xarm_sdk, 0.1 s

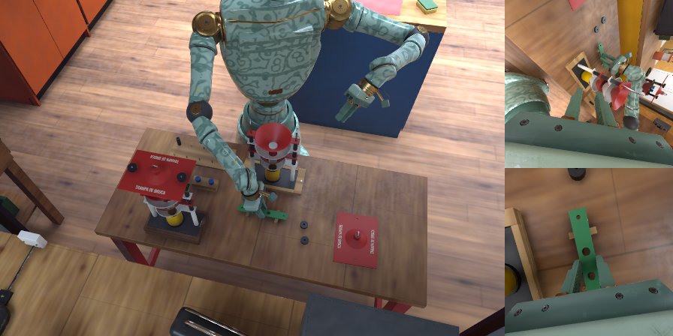R 621 -147 26, 11 25 -96, 92 -40 0, 27. L 445 172 281, 25 -64 -73, 26 -68 69, 24. Base. Camera 1338 -275 1365, -56 8 -82, 18 98 -3
right.set_servo_cartesian([621.0, -147.2, 25.5, -179.8, -16.1, 66.4])
right.set_gripper_position(209)
left.set_servo_cartesian([445.2, 171.5, 280.9, 136.6, 0.2, 21.1])
left.set_gripper_position(186)
base.move(0.0, 0.0, 0.0)

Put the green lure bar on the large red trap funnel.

right.set_servo_cartesian([621.1, -147.1, 62.9, -179.9, -16.1, 66.4])
right.set_gripper_position(131)
left.set_servo_cartesian([445.0, 171.5, 281.1, 136.6, 0.0, 21.1])
base.move(0.0, 0.1, 0.0)
